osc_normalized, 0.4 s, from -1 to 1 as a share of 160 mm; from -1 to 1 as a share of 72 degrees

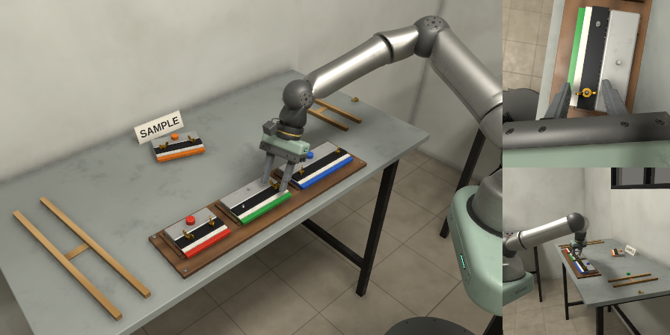R 570 -45 60, 18 38 -91, 90 -44 0, 44. Camera 481 813 768, 13 -78 -61, -99 -17 0

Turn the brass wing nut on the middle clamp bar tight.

[0.051, 0.075, 0.019, -0.270, 0.131, 0.001, 0.21]
